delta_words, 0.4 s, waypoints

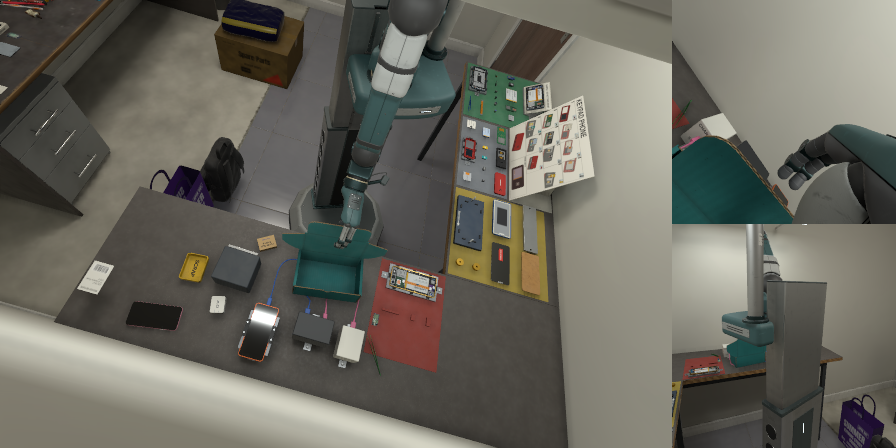R 132 840 378, -21 95 -22, -9 -25 -96, 66, tips 15 6 124, 21 87 125, 4 87 125. Base. Camera 1102, 12 89 43, 99 -14 0

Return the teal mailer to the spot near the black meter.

R right 1 up 30 away 4 tipaway 0 open 4t500498500i500502500m500502500 B500500500
